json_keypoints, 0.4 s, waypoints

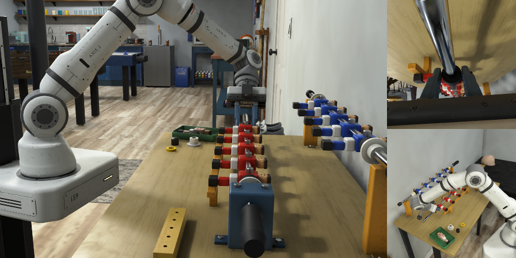R 541 248 75, 17 -67 -72, 97 25 0, 33. Camera 815 -848 331, -36 91 -23, 93 37 0
{"arm": {"points": [520.3, 328.5, 161.7, 515.2, 240.9, 75.5, 566.9, 254.3, 75.5]}}

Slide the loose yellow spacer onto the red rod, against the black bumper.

{"arm": {"points": [515.2, 307.6, 210.0, 500.0, 235.6, 109.8, 563.0, 251.7, 109.7]}}
